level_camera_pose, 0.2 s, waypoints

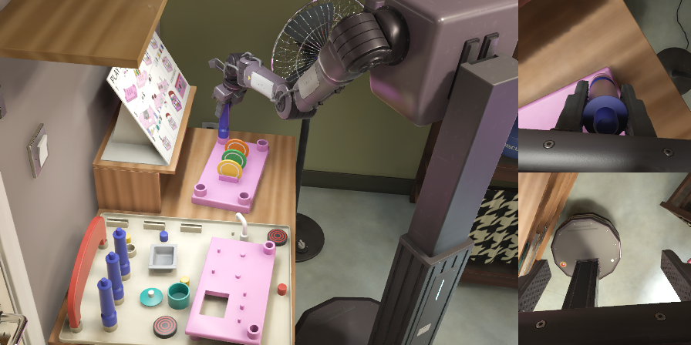R 404 776 1622, 0 100 0, 85 0 53, 110. L -42 1086 1638, -22 95 20, 67 0 75, 31. Base. Camera 1995, 4 63 77, 100 -7 0
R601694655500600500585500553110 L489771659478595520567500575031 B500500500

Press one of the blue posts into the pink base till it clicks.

L489772660479596520567499574043
